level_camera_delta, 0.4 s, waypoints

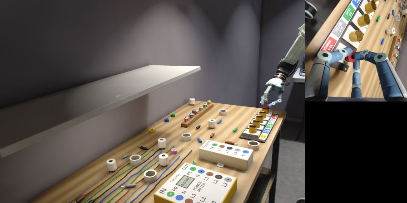R 567 435 1173, -59 71 -40, -78 -36 52, 13, tips 0 -20 146, 3 1 139, -17 11 146. Base. Camera 514, -3 30 95, 100 9 0

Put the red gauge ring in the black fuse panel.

R500510500500500500487t501513494i500500499m510483492 B500500500
